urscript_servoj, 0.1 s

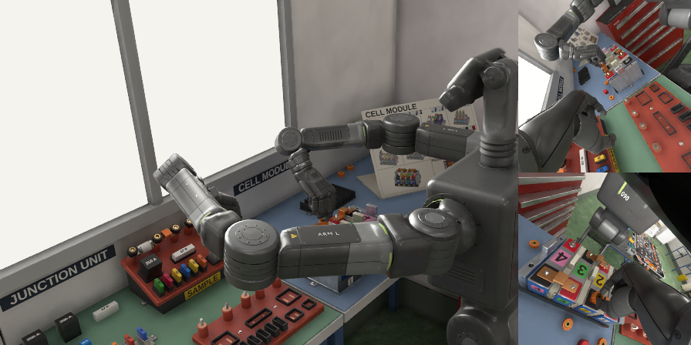R joints 94 -2 -89 51 123 -111 -117, 443 32 990, 0 0 -100, -100 6 0, 1, tips 15 35 124, 16 58 125, 6 44 75, -10 41 66, -22 39 59. L joints 103 59 -90 74 128 -89 -72, 487 332 1055, 0 0 -100, -1 100 0, 24, tips 15 -19 124, 15 -74 126, 6 -43 74, -10 -40 66, -22 -39 59. Torso joints 289. Base. Camera -412 1020 1724, 68 -61 -41, -69 -72 -8
servoj([1.6366, -0.0361, -1.5456, 0.8908, 2.1424, -1.9344, -2.0333]) # right
rq_move(252) # right
set_thumb([0.015, 0.035, 0.124]) # right
set_index([0.016, 0.058, 0.125]) # right
set_middle([0.006, 0.044, 0.075]) # right
set_ring([-0.010, 0.041, 0.066]) # right
set_little([-0.022, 0.039, 0.059]) # right
servoj([1.7921, 1.0245, -1.5754, 1.2857, 2.2331, -1.5470, -1.2542]) # left
rq_move(191) # left
set_thumb([0.015, -0.019, 0.124]) # left
set_index([0.015, -0.074, 0.126]) # left
set_middle([0.006, -0.043, 0.074]) # left
set_ring([-0.010, -0.040, 0.066]) # left
set_little([-0.022, -0.039, 0.059]) # left
set_torso([0.289])
set_base([0.000, 0.000, 0.0000])

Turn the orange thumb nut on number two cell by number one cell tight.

servoj([1.6219, 0.0704, -1.5471, 1.0131, 2.1936, -1.7488, -1.7713]) # right
rq_move(251) # right
set_index([0.016, 0.059, 0.125]) # right
set_middle([0.006, 0.044, 0.074]) # right
servoj([1.7911, 1.0199, -1.5759, 1.2798, 2.2330, -1.5476, -1.2550]) # left
rq_move(190) # left
set_thumb([0.015, -0.018, 0.125]) # left
set_middle([0.006, -0.043, 0.073]) # left
set_little([-0.021, -0.039, 0.059]) # left
